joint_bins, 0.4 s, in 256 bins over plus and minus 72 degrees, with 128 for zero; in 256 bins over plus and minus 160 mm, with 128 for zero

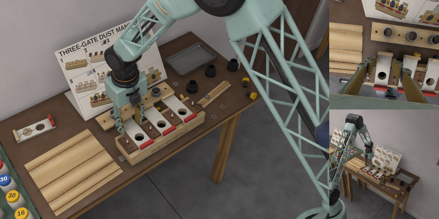R joints -14 40 106 0 34 15, 764 184 90, 0 0 -100, -1 -100 0, 64. Torso joints 153. Camera 69 573 1117, 50 -40 -77, -61 -79 1

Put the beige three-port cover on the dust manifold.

128 127 128 128 129 128 96 128
